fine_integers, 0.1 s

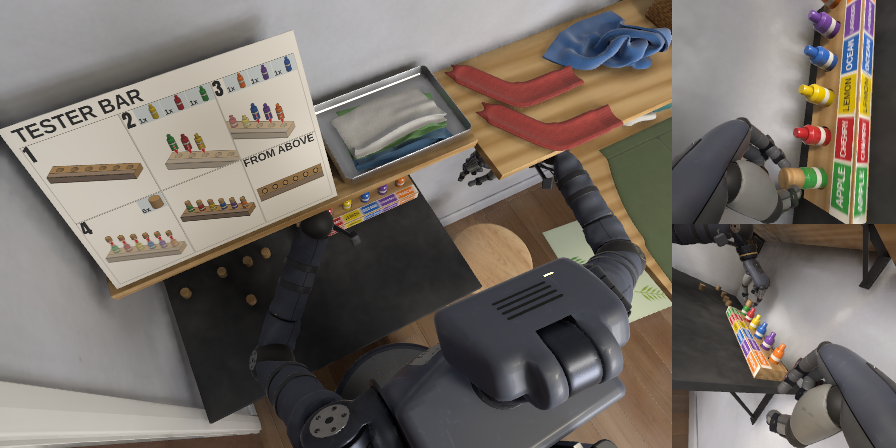R 469 -386 73, 16 50 -85, 52 69 50, 10, tips 15 29 124, 15 65 125, 6 43 74, -10 40 66, -21 39 60. L 581 42 85, 29 28 -91, -68 73 0, 9, tips 15 -30 124, 16 -63 125, 7 -45 63, -10 -43 56, -22 -42 51. Base. Camera 98 219 1085, 38 -20 -90, -47 -88 0
46921,-38635,7272,8925,28829,8507,1013,1535,2888,12420,1548,6485,12523,616,4316,7433,-955,3989,6565,-2110,3931,5987,58147,4181,8471,-10069,25553,2199,866,1548,-3006,12394,1574,-6283,12510,674,-4462,6282,-977,-4300,5566,-2214,-4156,5067,0,0,0

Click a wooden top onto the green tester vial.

46947,-38634,7254,8928,28831,8511,1017,1533,2940,12419,1545,6396,12506,595,4359,7370,-959,3989,6564,-2091,3932,6000,58167,4172,8164,-10070,25569,2218,0,1621,-4080,12114,1750,-5261,12227,673,-4466,6278,-986,-4322,5559,-2182,-4159,5060,16,2,-1
